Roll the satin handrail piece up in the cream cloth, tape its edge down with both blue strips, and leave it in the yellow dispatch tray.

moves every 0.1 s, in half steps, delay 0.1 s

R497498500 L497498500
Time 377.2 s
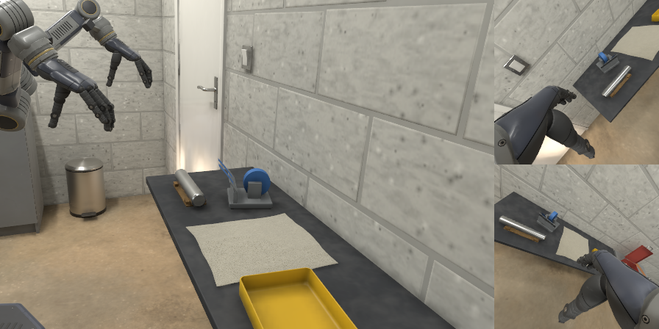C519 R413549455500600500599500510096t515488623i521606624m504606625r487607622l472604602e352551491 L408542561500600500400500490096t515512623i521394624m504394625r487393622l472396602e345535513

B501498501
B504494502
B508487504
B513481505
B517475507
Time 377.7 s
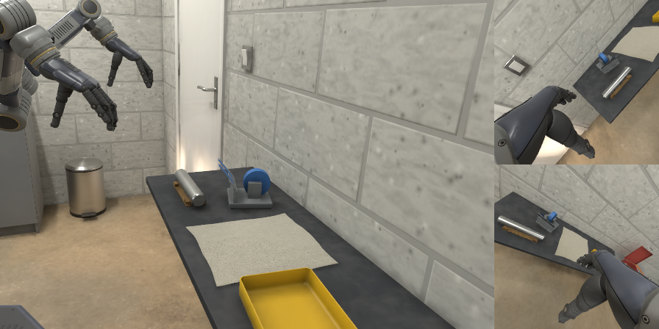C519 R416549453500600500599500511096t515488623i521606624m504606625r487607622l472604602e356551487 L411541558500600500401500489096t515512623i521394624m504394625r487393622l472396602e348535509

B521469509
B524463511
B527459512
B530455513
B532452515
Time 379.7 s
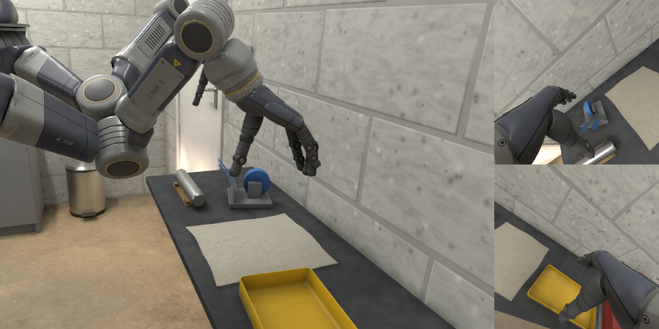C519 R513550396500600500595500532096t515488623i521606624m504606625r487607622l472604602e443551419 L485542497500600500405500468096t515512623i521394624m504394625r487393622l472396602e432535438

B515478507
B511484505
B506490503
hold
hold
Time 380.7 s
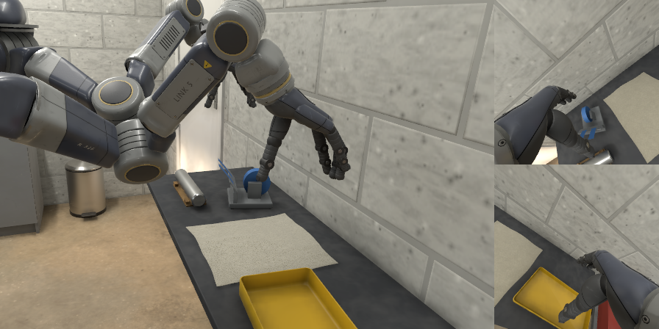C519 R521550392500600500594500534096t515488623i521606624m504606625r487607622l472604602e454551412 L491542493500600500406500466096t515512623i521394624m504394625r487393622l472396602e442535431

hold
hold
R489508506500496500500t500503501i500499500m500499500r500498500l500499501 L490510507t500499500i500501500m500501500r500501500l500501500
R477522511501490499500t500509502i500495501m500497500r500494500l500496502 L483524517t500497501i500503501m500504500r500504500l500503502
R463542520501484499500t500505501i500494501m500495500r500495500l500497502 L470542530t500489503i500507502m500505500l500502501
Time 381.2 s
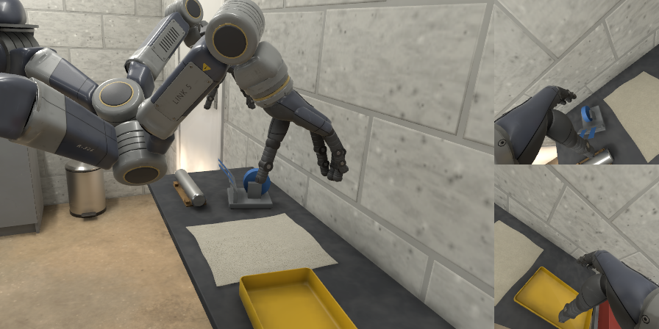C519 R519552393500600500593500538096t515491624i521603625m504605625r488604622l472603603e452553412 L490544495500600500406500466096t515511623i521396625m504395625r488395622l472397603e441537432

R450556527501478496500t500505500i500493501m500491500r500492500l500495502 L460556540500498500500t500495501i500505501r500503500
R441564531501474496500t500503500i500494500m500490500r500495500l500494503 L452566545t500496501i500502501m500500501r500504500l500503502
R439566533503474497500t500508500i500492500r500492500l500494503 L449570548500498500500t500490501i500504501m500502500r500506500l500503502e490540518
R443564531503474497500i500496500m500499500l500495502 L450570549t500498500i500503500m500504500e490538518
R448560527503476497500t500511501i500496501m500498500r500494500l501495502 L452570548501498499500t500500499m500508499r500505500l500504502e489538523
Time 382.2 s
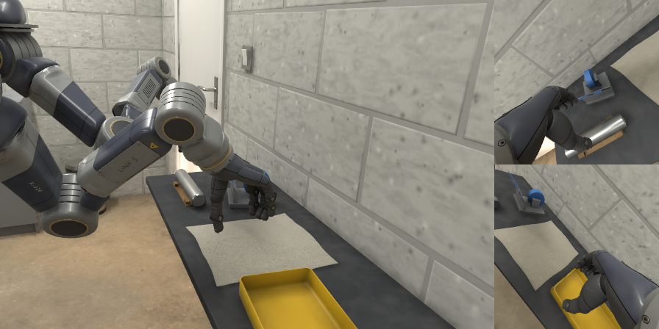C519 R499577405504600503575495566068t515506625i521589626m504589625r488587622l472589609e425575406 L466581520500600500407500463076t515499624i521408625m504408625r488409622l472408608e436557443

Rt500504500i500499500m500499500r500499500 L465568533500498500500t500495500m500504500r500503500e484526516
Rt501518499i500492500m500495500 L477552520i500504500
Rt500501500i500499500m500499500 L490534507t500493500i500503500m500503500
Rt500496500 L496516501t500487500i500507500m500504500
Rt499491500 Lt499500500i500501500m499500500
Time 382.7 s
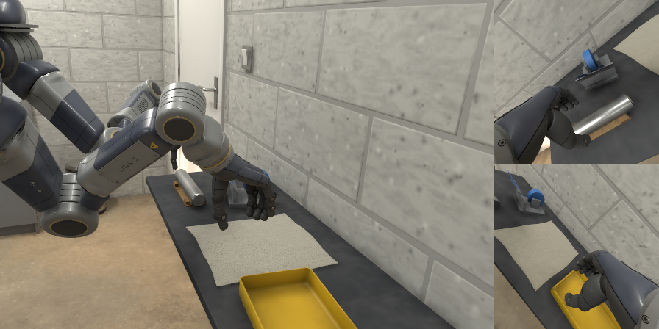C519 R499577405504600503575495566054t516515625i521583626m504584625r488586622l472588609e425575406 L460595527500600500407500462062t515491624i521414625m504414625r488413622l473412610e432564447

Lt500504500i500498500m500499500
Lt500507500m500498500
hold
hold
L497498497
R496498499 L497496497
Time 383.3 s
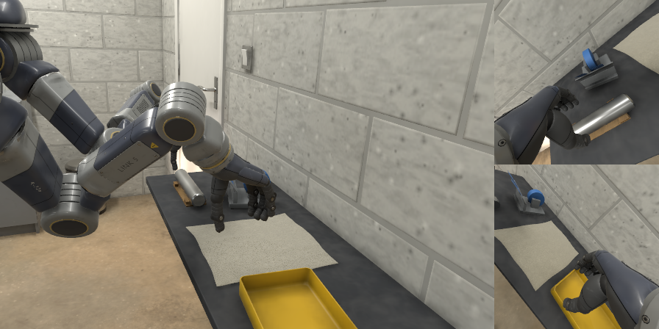C519 R499577405504600503575495566062t515508625i521585626m504585625r488586622l472588609e425575406 L460595526500600500407500462064t515493625i521414625m504414625r488413622l473412610e431564447

hold
L499498499
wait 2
L499514499t500497500i500501500m500501500r500501500l500500499
L499530499t500492500i500504500m500502500r500503500l500502500
L500544497t500497500i500501500m500501500l500501499
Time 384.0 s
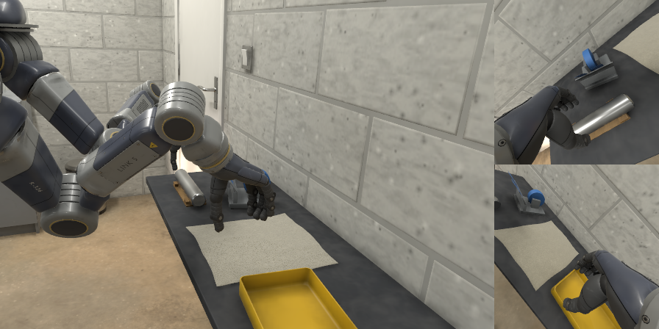C519 R498577405504600503575495566062t515508625i521585626m504585625r488586622l472588609e425575406 L460597526500600500407500462062t515491625i521414625m504414625r488413622l473414610e430566446

L501554499t500490499i500506500m500504500l499499499e483516492
L499554499t500502500i500501500m500502500e486514494
L499544499m500501500e487512496
L497530500i500498500
L499518499
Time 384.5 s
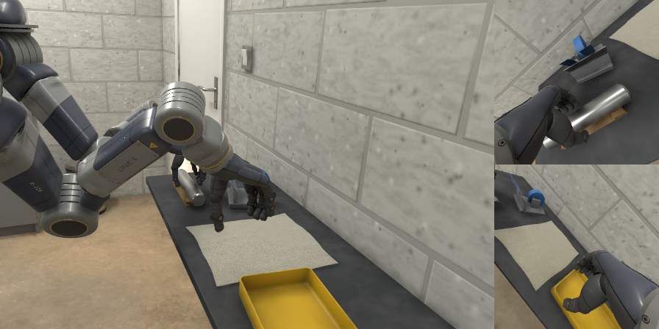C519 R498577405504600503575495566062t515508625i521585626m504585625r488586622l472588609e425575406 L460610526500600500407500462055t515487625i521418625m504417625r488416622l473417611e426569445

L499508499
L499502499
hold
Lt500495500i500505500m500505500r500505500l499497498
Ll499497498
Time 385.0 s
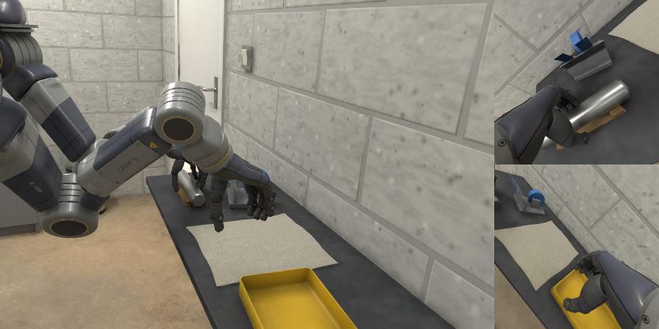C519 R498577405504600503575495566062t515508625i521585626m504585625r488586622l472588609e425575406 L460613526500600500407500462057t515489625i521417625m504417625r488416622l473417611e425570444

Li500505500m500505500r500505500l499497498
Lt500496500i500505500m500505500r500505500l499496498
Lt500496500i500505500m500505500r500505500l499496498
Lt500496500i500505500m500505500r500505500l499492498
Lt500496500i500505500m500505500r500505500
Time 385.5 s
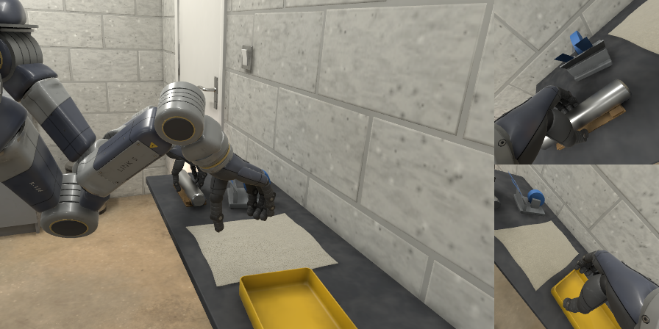C519 R498577405504600503575495566062t515508625i521585626m504585625r488586622l472588609e425575406 L460613526500600500407500462043t515483625i521425626m504425625r488424622l473418611e425570444

Lt500496500i501500500m500499500r500505500
Lt500496499i500502499m500501499r500501500
Lt501487498i500507499m500503499r500502500
Lt501480495i499512497m500506498r500503499
Lt501478494i499513497m500507498r500504499l500501500
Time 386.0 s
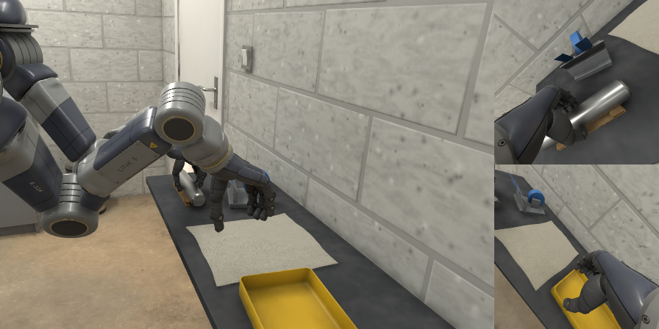C519 R498577405504600503575495566062t515508625i521585626m504585625r488586622l472588609e425575406 L460613526500600500407500462038t515480624i521427625m504426625r488426622l472410609e425570444

Lt501478494i499513497m500507498
hold
Ll500502500
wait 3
Ll500501500
L497494497
hold
Ll500501500
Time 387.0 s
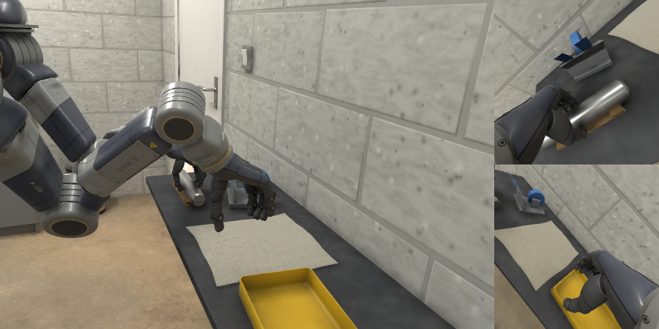C519 R498577405504600503575495566062t515508625i521585626m504585625r488586622l472588609e425575406 L460613526500600500407500462036t515478624i520428625m504427625r487427622l472414609e425570444

hold
hold
L497496500e492510506
Ll500501500e469530511
L499496499e452542517
L499496499e448542521
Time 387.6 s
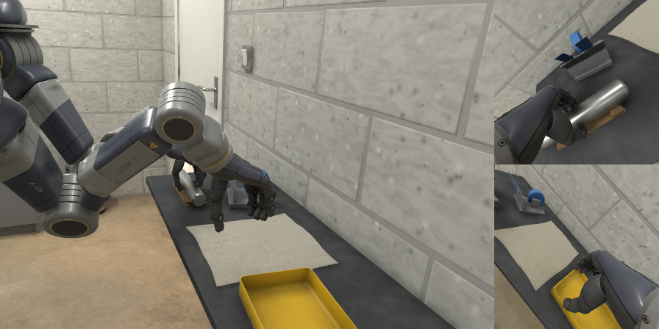C519 R498577405504600503575495566062t515508625i521585626m504585625r488586622l472588609e425575406 L460613526500600500407500462036t515478624i520428625m504427625r487427622l472415609e422573445

Le449538523
Ll500501500e450534524
Le452530525
Le456524527
Le460520525
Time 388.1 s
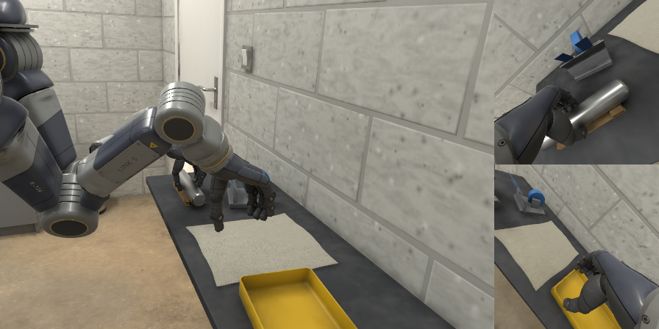C519 R498577405504600503575495566062t515508625i521585626m504585625r488586622l472588609e425575406 L460613526500600500407500462036t515478624i520428625m504427625r487427622l472417609e407584452

Le463518525
Le467514524
L499492499e475508520
L499484499e490502513
L497470494e504500507
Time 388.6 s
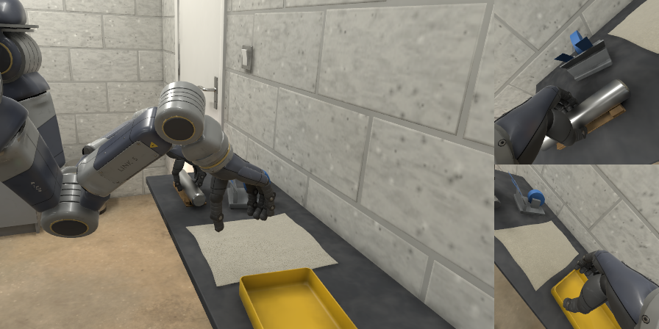C519 R498577405504600503575495566062t515508625i521585626m504585625r488586622l472588609e425575406 L460612526500600500407500462036t515478624i520428625m504427625r487427622l472417609e397588458

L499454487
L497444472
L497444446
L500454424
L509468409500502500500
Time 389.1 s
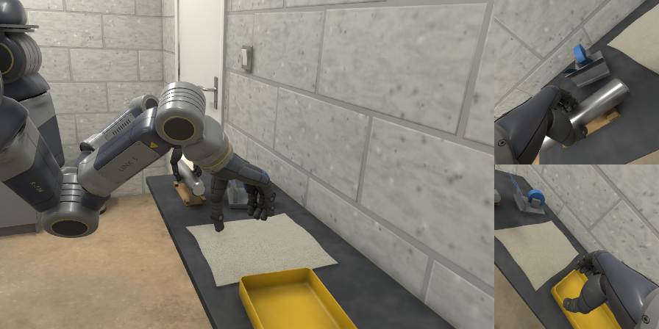C519 R498577406504600503575495566062t515508625i521585626m504585625r488586622l472588609e425575406 L460601520500600500407500462036t516478624i520428625m504427625r487427622l472417609e397588458

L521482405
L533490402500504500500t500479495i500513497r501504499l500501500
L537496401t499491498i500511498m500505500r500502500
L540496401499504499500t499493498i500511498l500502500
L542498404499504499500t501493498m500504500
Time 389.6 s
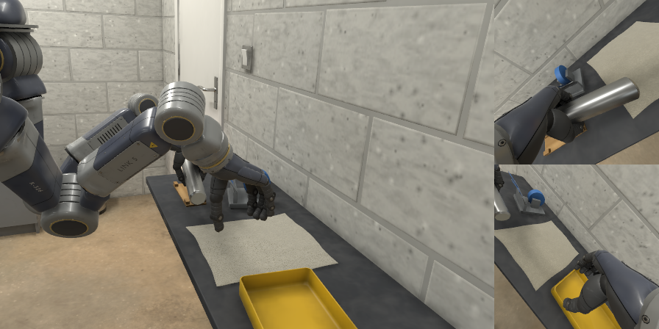C519 R498577405504600503575495566062t515508625i521585626m504585625r488586622l472588609e425575406 L466597494500600501407500464012t515463621i520438623m504434623r488431621l472418609e387590454

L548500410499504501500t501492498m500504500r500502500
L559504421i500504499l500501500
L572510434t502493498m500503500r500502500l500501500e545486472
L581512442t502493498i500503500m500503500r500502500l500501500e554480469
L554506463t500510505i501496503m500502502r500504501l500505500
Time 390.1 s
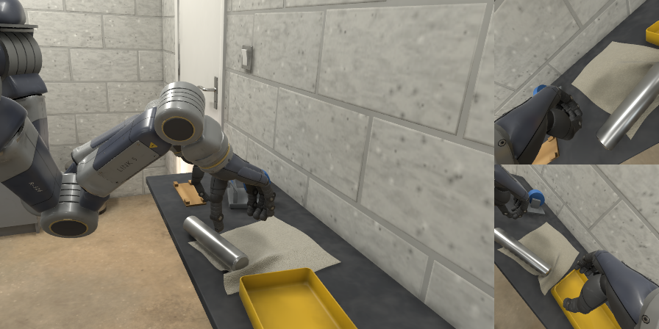C519 R498577405504600503575495566062t515508625i521585626m504585625r488586622l472588609e425575406 L482598471500600500406500467000t515456619i520445622m504440623r488433621l472420609e393588450

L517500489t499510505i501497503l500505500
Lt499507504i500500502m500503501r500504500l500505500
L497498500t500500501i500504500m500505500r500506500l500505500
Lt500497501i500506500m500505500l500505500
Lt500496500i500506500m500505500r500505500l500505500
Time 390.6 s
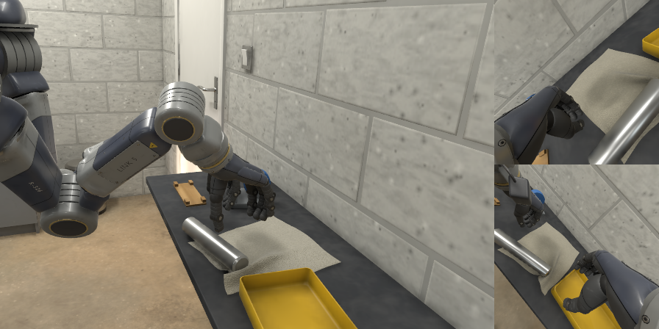C519 R498577405504600503575495566062t515508625i521585626m504585625r488586622l472588609e425575406 L489599466500600500406500467004t515463624i521444626m504444625r488439622l472426609e398586447

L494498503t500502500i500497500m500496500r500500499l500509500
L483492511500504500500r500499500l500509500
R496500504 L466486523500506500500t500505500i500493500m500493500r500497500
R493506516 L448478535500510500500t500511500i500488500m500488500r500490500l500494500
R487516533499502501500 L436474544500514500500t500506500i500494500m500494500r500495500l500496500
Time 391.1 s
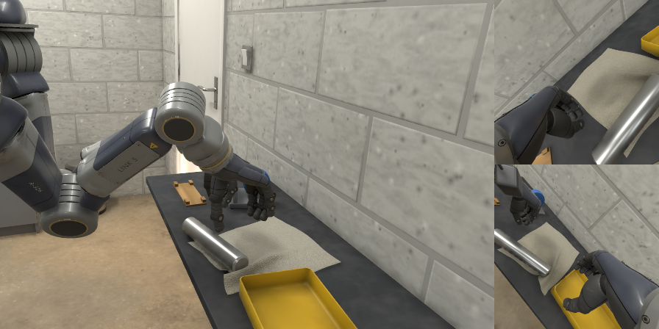C519 R498577406504600503575495566062t515508625i521585626m504585625r488586622l472588609e424575406 L485597470500600500405500470008t515465624i521442626m504441625r488440622l472438609e395588449

R480526554497504503500 L435478545500514500500t500511500i500489500m500489500r500490500l500490500
R475534568497506503500t500499500m500501500r500501500l500501500 L439486544500512500500t500504500i500496500m500497500r500497500l500497500
R473538575499506501500e443514486 L446494540500512500500t500511500i500489500m500490500r500489500l500489500
R473540578499506501500i500501500e449510489 L452500537500510500500t500504500i500497500m500497500r500496500l500496500
R472540579497506503500e458508489 L453502535500510500500t500511500i500490500m500489500r500489500l500489500
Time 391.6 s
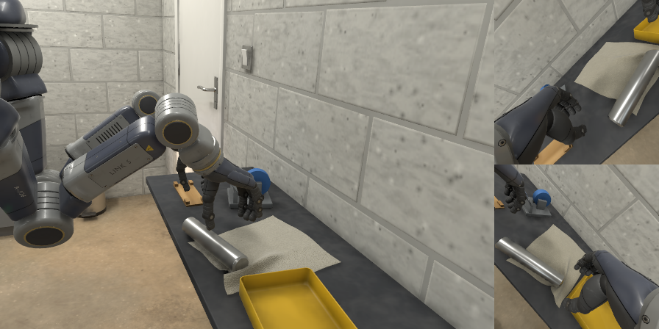C519 R492586423501600501578498562063t515508625i521585626m504586625r488587622l472589609e410579402 L469593482500600500402500482035t515478625i521428626m504428625r488427622l472425610e388590454

R472540576499504501500e466504489 L453502533500510500500t500504500i500497500m500497500r500497500l500497500
R472542571500502500500 L455502531500508500500t500510500i500490500m500490500r500490500l501493500
R476538561500502500500 L462502527500506500500t500503500i500497500m500497500r500497500l500497500
R483526542 L472500520501506501500t500507500i500493500m500493500r500493500l500493500
R489516523 L483500511
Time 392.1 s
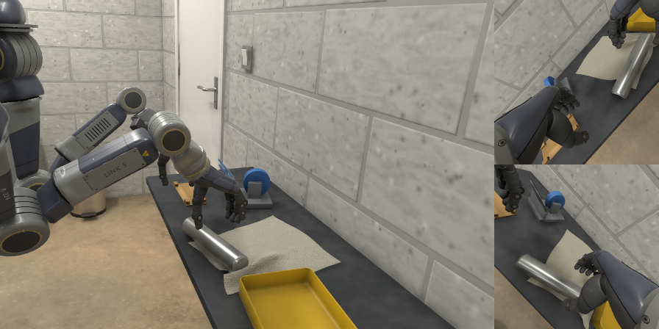C519 R486596441500600499580500560064t515507625i521586626m504586625r488587622l472589609e403580399 L458594490501600500401501489054t515488625i521419626m504418625r488418622l473416610e383591455

R494506508
hold
L499498499
hold
hold
hold
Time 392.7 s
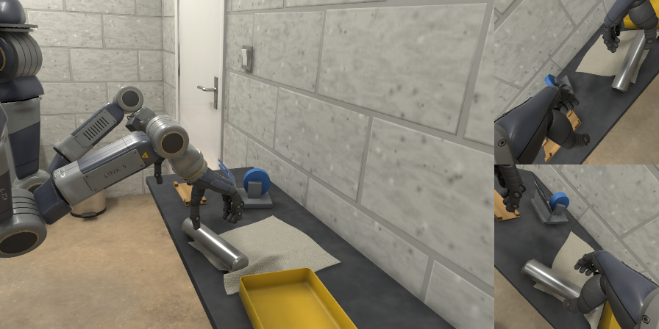C519 R485598445500600500580500560064t515507625i521586626m504586625r488587622l472589609e402581399 L456594492500600500400500491062t515492625i521415626m504415625r488414622l472412610e383591456

L500500497
hold
L499500499
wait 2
R500506497i500499500r500499500l500499500
R500514497t500503500m500499500r500498500l500497500
R497526497t500502500i500498500m500498500
R497536497t500505500r500498500
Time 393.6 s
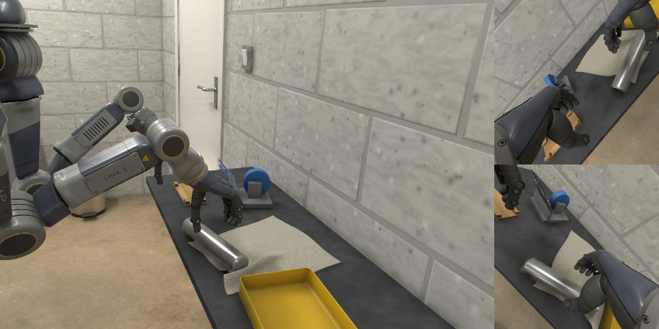C519 R485601445500600500580500560062t515509625i521586626m504586625r488586622l472587609e402581398 L456594492500600500400500491062t515492625i521415626m504415625r488414622l472412610e383591456

R499536499t501513499i500494500m500496500
R499534499t500502500i500499500m500499500
R499534499t500496500e494504489
R499530499
R499520499
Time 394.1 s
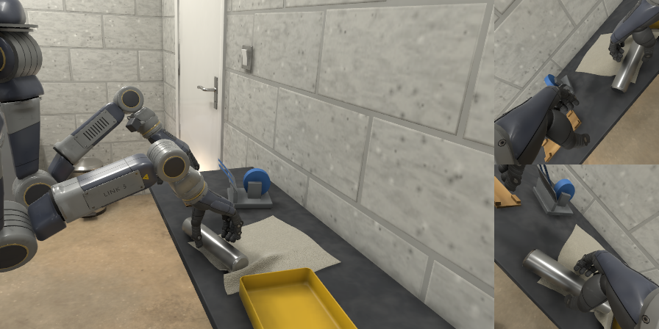C519 R485611445500600500580500560056t515512625i521583626m504583625r488584622l472586609e401584393 L456594492500600500400500491062t515492625i521415626m504415625r488414622l472412610e383591456

R499512499t500499500
R499506499
hold
hold
Rt500504500i500496500m500496500r500496500l500495500
Rm500495500r500495500
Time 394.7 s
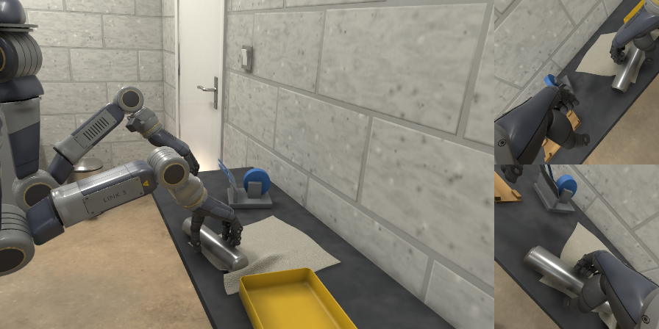C519 R485613444500600500580500560058t515510625i521583626m504583625r488584622l472586609e401585391 L456594492500600500400500491062t515492625i521415626m504415625r488414622l472412610e383591456

Rt500504500i500496500m500495500r500495500l500495500
Rt500504500i500495500m500495500r500495500l500495500
Rt500504500i500495500m500495500r500495500l500495500
Rt500504500i500494500m500495500r500495500l500495500
Rt500504500i500494500m500498500r500495500l500495500
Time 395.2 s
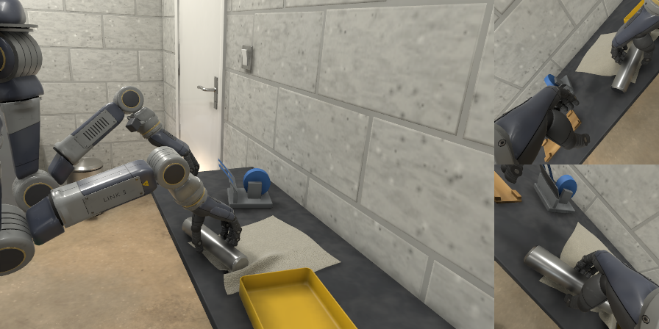C519 R485613445500600500580500560044t515517625i521576626m504576625r488576622l472577609e401585391 L456594492500600500400500491062t515492625i521415626m504415625r488414622l472412610e383591456

Rt500504500i500494500m500501500r500495500l500495500
Rt500501500i500493500r500501500l500495500
Rt500506499i500496499m500498500r500499500l500496500
Rt501516497i500492498m500494499r500497499
Rt502526493i500488496m500492498
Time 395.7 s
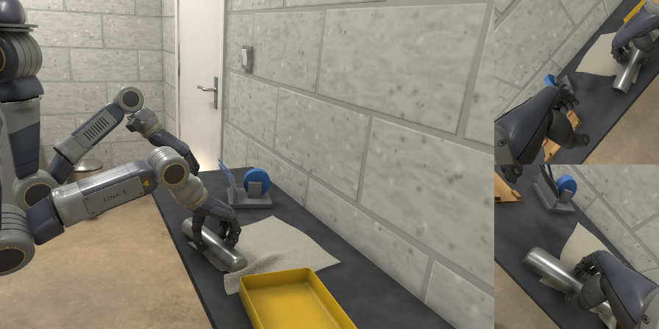C519 R485613444500600500580500560039t515518625i521570626m504574625r488573622l472570609e401585391 L456594492500600500400500491062t515492625i521415626m504415625r488414622l472412610e383591456

Rt503527493i500487496m500494498r500497499
Rt502527492i499485496m500493498
Rl501498500
Rt502526493
Ri500484496
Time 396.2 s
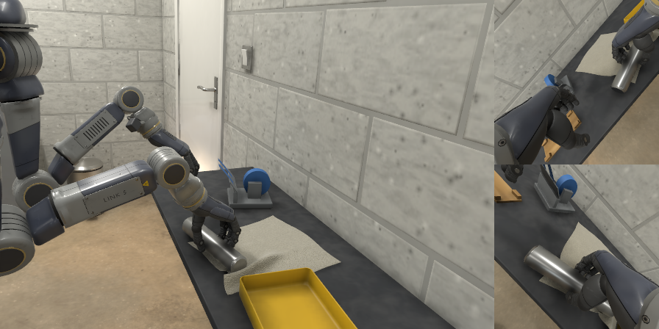C519 R485613444500600500580500560035t516521624i521571625m504571625r488572621l472570609e401585391 L456594492500600500400500491062t515492625i521415626m504415625r488414622l472412610e383591456

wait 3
R497496500
hold
hold
Rt500526493
hold
R499494499
R499488499
R499474499
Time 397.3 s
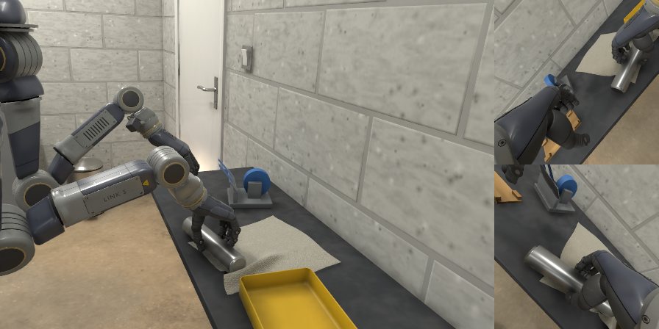C519 R485613445500600500580500560035t516521624i521571625m504571625r488572621l472570609e401585391 L456594492500600500400500491062t515492625i521415626m504415625r488414622l472412610e383591456

R499462499
R504456496 L501500496t500501500i500499500m500499500r500499500l500499500
R514452494 L506502492500498500500
R527452490 L511504486500496500500t500503500i500496500m500496500r500497500l500497499
R540458486 L518508479500494500500m500497500r500497500
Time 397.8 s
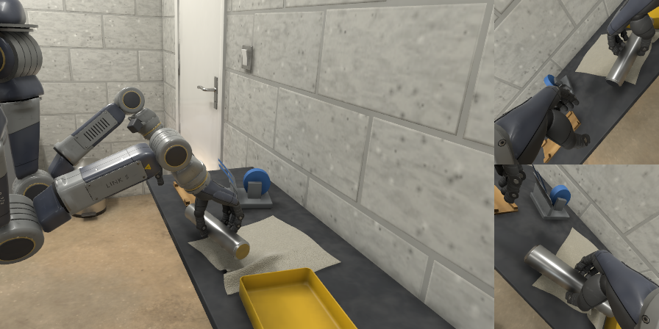C519 R487603444500600500580500560035t516521624i521571625m504571625r488572621l472570609e402582396 L457595491500600500401500490064t514493625i521414626m504414625r488413622l472412610e382591456

R551468483500502500500 L527510473500492500500t501505500i500495500m500495500r500495500l500495498
R561476479500506500500 L530510470500490500500
R564482476500510500500e542474537 L530510470499490499500t500506500i500495500m500495500r500495500l500495498
R568488475500514500500e542474534 L528510469499490499500
R568492475501516499500e545474525 L527510470500490500500t500506500i500495500m500495500r500495500l499494497
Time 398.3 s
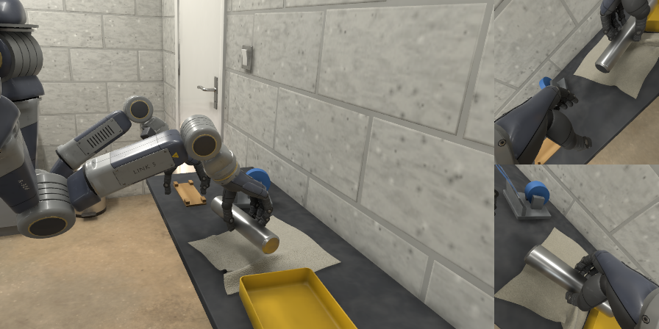C519 R503597439499600500583501555035t516521624i521571625m504571625r488572621l472570609e413576407 L465598484500600500402500481078t515500625i521407626m504407626r487406622l473407608e382591455

R569494473501516499500t499526493l500498500e548476520 L528510472501490499500r500496500
R568494475500516500500e549476518 L528512472501490499500t500505500i500495500m500495500r500495500l500495498
R565494475499516499500e548476514 L525510472500490500500
R554492480500512497500 L521506476500492500500t500502500i500497500m500496500r500497500l499495497
R537492486501508499500 L514504483t500501500
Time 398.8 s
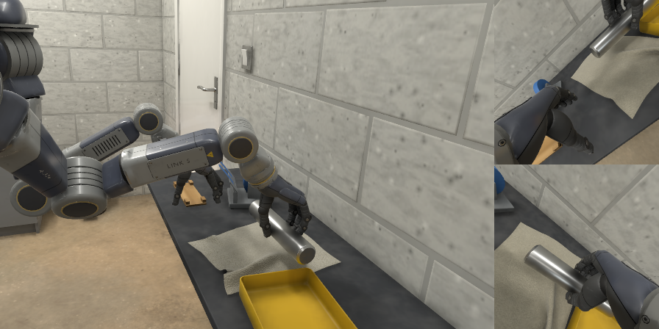C519 R522596432499600499591501542035t515520624i521570625m504571625r488572621l472570609e426569412 L473601477500600500404500472092t515507625i521400626m504401626r487400622l473402605e384591454

R518494490 L506502492500498500500
R504494496 L501500496
hold
hold
R497496500499502499500
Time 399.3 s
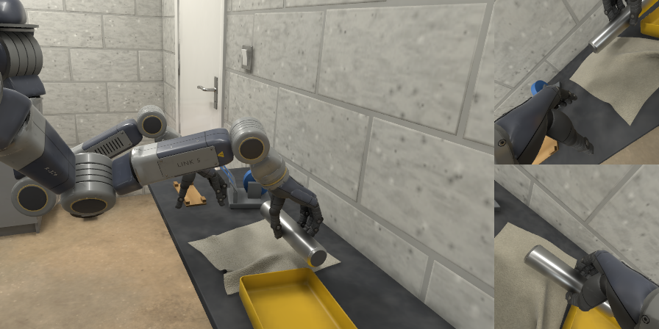C519 R526596431499600500592501540035t515520624i521570625m504571625r488572621l472570609e430567413 L475602475500600500404500470094t515507624i521399626m504399626r487399622l473403606e385590453

hold
hold
L504502490500498500500t500499501i500498500
L514508480500494500500t500494501i500501500m500501500r500501500l499497499
L527514465500490500500t500499500i499500500m501500500
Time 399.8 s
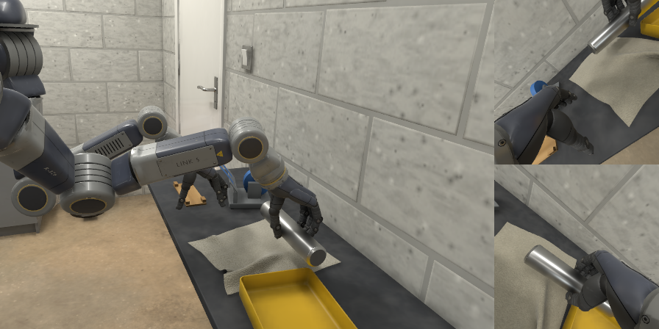C519 R526596431500600499592500539035t515520624i521570625m504571625r488572621l472570609e430567413 L476602474500600500405500469094t515507624i521398626m504399626r487399622l473402606e385590453

L537520452500488500500t500494502i500501500m500502500r500502500l500499499
L544522445500486500500t500501500i500498499m500502500r500501500
L542524446500486500500t500501499i500501499
L534530458500490500500t500499500i500501500
L521534470500492500500t500502499i500501500
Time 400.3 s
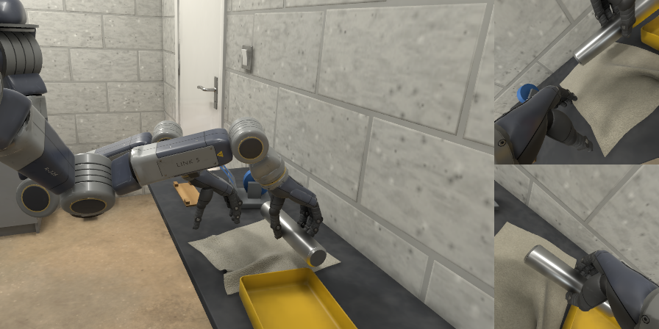C519 R526596431500600499592500539035t515520624i521570625m504571625r488572621l472570609e430567413 L487609461499600500409499458088t515504625i521401626m504401626r487400622l472401605e391589450

Rt498526492 L510532484t500495501i500503501m500502500
L503528494t500502500i500499500m500499500
L497520500t500495501i500502500m500501500
L496512501t500503499i500498499m500499500
L496512504500504503500t500504499i500497499m501500500r500502500l500501501
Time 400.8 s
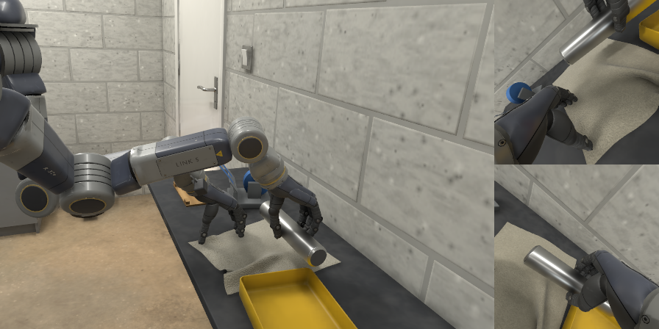C519 R526596431500600499592500539035t514520624i521570625m504571625r488572621l472570609e430567413 L489615458500600500410500456085t515502625i521403626m504402625r487400622l472401605e391589449

L494510511500506503500t500501500i500499500m500501500r500506500l500504502
L493510518500510503500t500501500r500504500
L492510525500512503500t498502499i500498500m500497500r500498500l500499500
L490510533500512503500t497503499i500496499m500495500r500493500l500495498
L490510535500512503500t497504499i499495499m499492500r500493500l500494497e497502500
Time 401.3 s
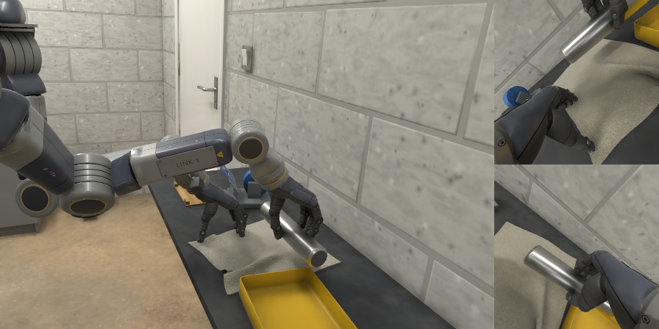C519 R526596430500600500592500539035t514520624i521570625m504571625r488572621l472570609e430567413 L489616461500600500406500465089t517506625i522401626m505404625r487401622l472401605e390589451

L492510534500514503500t497503499i499495499m498492500
L493508533500514503500t498502499i499495499m498491501r500497500
L492508534500512503500t500501500m497491501
L492508534500510503500t501502500i498497499m497490501r500498500l499497498
Rt500527493i499485496 L492510534501510504500m496491500l499496498
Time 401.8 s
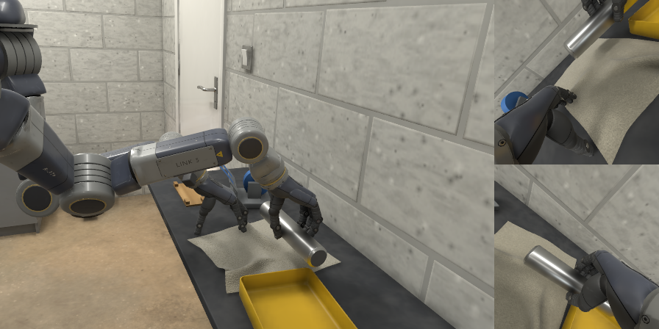C519 R526596431500600499592500539035t514520624i521570625m504571625r488572621l472570609e430567413 L488616468501600500402501478096t515510624i521395624m507397626r487396622l473400605e390590452

L492510531500510506500t500501500i499498499m495491499r500499500
L492510528500508506500i500501500m494492499
L493510524500506506500m493494499
L494508517i501500500
Lm493496500
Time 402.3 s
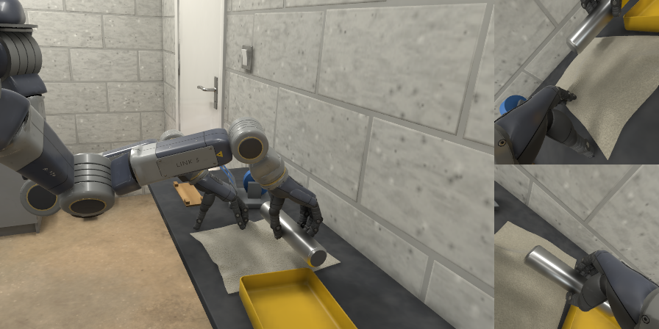C519 R526596431500600499592500539035t515520624i520570625m504571625r487572621l472570609e430567413 L488616472500600500401500487096t515511623i520396625m506392625r487395622l472396603e390589452

L493508510m494498500
Lm494499500
hold
L494502508i501498499m494500500
L494494508t500499500i501500500m497501500r500502500l500501501
L494484503500494503500i500499500m499504501r500500499l500501500
L497478494500490500500t500498501i499500500m502506501r500501500l500501501
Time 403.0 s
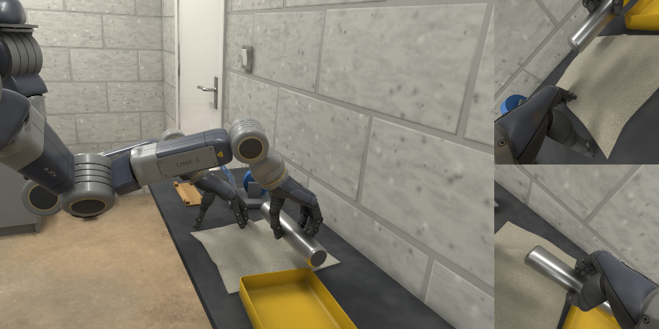C519 R526596431500600499592500539035t515520624i520570625m504571625r487572621l472570609e430567413 L487615473499600500401499487096t515511623i522397625m501391625r487395622l472397603e391589452

L503480477500484497500m502505500
L507490465501480496500i500502501m502503500r500502500
L507500467501480496500
L503510477501486499500
L501516487500492500500
